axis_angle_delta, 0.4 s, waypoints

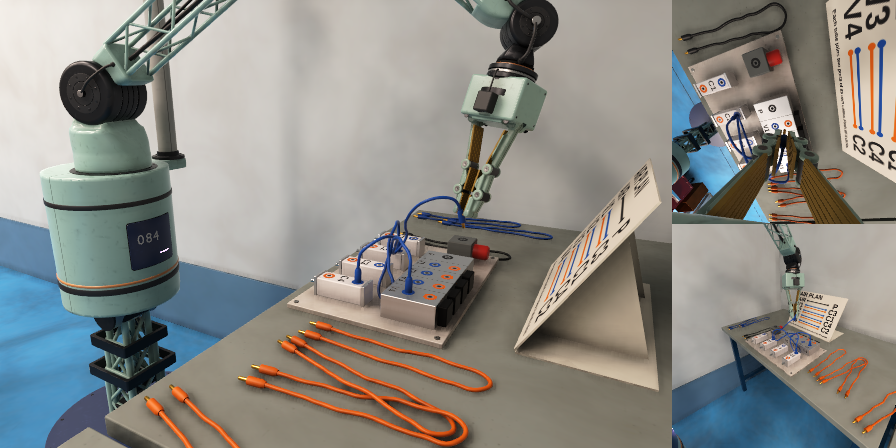R 852 172 981, -18 -25 -95, 91 -40 -7, 11. Base. Camera 1077 -735 1208, -48 83 -29, 87 50 0

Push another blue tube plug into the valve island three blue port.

position: -2.8 -7.9 -1.3; rotation: -0.93 0.18 -0.31 14.2; gripper: 0.0
base: 0.0 0.0 0.0
